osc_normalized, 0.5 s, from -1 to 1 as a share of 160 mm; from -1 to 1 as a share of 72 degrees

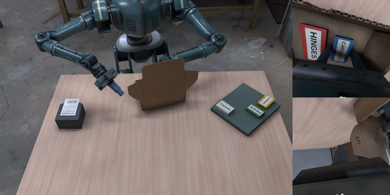R 494 -187 958, 60 57 -57, -68 73 1, 0. L 394 63 798, 0 0 -100, -6 100 0, 60. Base. Camera 1448 -194 1896, -69 9 -72, 20 98 -6

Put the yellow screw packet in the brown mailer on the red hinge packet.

[0.000, 0.000, 0.000, 0.000, 0.000, 0.000, 1.00, -0.034, 0.137, 0.546, 0.005, -0.009, 0.014, -0.81, 0.000, 0.000, 0.000]
